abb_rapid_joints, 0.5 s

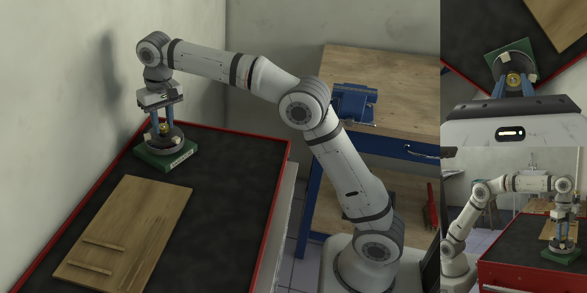R joints 8 30 57 0 92 32, 658 -81 94, 0 0 -100, 63 78 0, 31. Torso joints 327. Base. Camera 272 709 708, 21 -75 -62, -96 -28 0
MoveAbsJ [7.6,30.3,57.2,-0.2,92.3,31.5], vmax, fine, tool0;
g_MoveTo 30.6;
Set_torso [326.9];
Set_base [0.0,0.0,0.0];

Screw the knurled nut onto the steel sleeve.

MoveAbsJ [7.5,30.5,56.8,-0.2,92.8,96.6], vmax, fine, tool0;
g_MoveTo 24.5;
Set_base [-0.2,0.1,0.0];
